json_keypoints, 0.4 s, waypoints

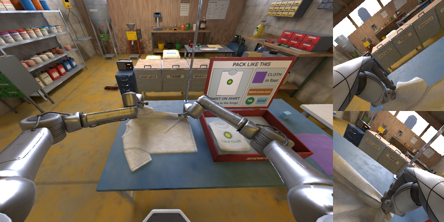R 757 -146 47, 22 1 -98, 97 2 22, 0, tips 17 43 135, 25 54 136, 4 52 135, -11 51 132. L 784 187 112, 23 0 -97, -97 -3 -23, 0, tips 17 -42 135, 26 -55 136, 2 -51 135, -11 -49 131. Base. Head 0 42. Camera 141 0 648, 74 0 -67, 0 -100 0
{"right": {"points": [729.9, -146.6, 164.3, 746.8, -146.3, 45.1, 766.3, -145.8, 49.5], "thumb": [17.3, 43.4, 134.8], "index": [25.2, 54.2, 135.7], "middle": [4.1, 51.5, 135.3], "ring": [-11.1, 51.0, 131.5]}, "left": {"points": [756.1, 186.2, 228.9, 773.9, 186.2, 109.8, 793.3, 186.8, 114.4], "thumb": [17.1, -42.1, 134.5], "index": [26.2, -54.9, 136.0], "middle": [2.5, -50.9, 134.5], "ring": [-11.2, -49.3, 130.7]}, "base": [0.0, 0.0, 0.000], "head": [-0.002, 0.733]}

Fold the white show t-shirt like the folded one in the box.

{"right": {"points": [724.2, -146.5, 163.8, 743.3, -146.0, 44.9, 762.7, -145.6, 49.7], "thumb": [22.9, 83.8, 112.9], "index": [18.8, 30.1, 123.7], "middle": [5.7, 40.1, 128.7], "ring": [-11.1, 52.3, 131.6]}, "left": {"points": [739.5, 186.6, 232.1, 759.4, 186.6, 113.3, 778.7, 187.2, 118.2], "thumb": [22.1, -82.1, 113.5], "index": [18.5, -31.0, 123.5], "middle": [5.7, -41.1, 128.5], "ring": [-11.0, -52.3, 131.6]}, "base": [0.0, 0.2, 0.000]}
